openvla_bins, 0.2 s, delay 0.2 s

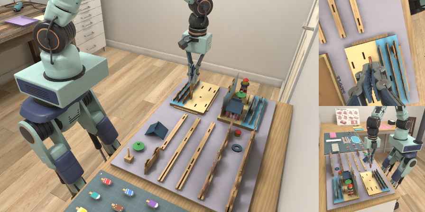R 133 -111 996, -1 80 60, -89 -28 37, 2. Base. Camera 662, 1 -80 -60

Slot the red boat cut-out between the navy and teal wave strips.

131 122 158 128 128 128 0 128 128 128
